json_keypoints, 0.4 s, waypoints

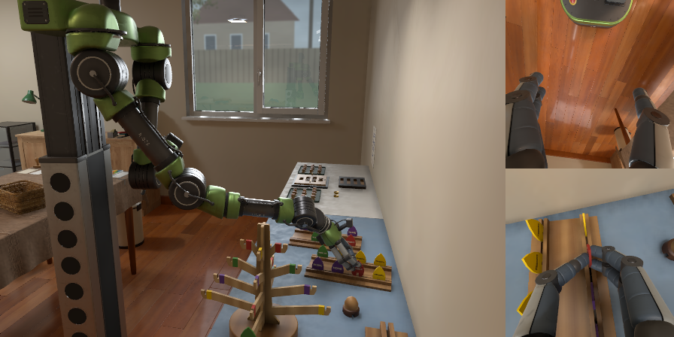R 780 -132 838, 62 -25 -74, -34 -94 4, 0, tips 0 -7 144, 12 7 146, -12 7 146. L 17 422 887, 0 0 -100, -100 0 0, 126, tips 0 75 145, 12 -74 147, -12 -74 147. Base. Camera 516 -1208 1404, -4 97 -24, 100 4 0
{"right": {"points": [706.0, -101.0, 927.1, 783.7, -122.2, 837.6, 776.9, -141.0, 838.4], "thumb": [0.0, -7.1, 144.1], "index": [11.5, 7.1, 145.8], "middle": [-11.5, 6.8, 146.2]}, "left": {"points": [17.4, 422.6, 1006.6, -56.0, 422.4, 886.7, 90.1, 422.4, 886.4], "thumb": [0.0, 75.2, 145.4], "index": [11.5, -74.1, 146.5], "middle": [-11.5, -74.1, 146.5]}, "base": [0.0, 0.0, 0.000]}

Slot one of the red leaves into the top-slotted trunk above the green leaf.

{"right": {"points": [685.4, -134.6, 1007.2, 763.3, -154.9, 917.7, 756.7, -173.8, 918.5], "thumb": [0.0, 22.0, 123.8], "index": [11.5, -17.5, 132.2], "middle": [-11.5, -18.0, 131.4]}, "left": {"points": [17.2, 422.9, 1006.5, -56.1, 422.6, 886.7, 90.0, 422.6, 886.4]}, "base": [0.0, 0.1, 0.000]}
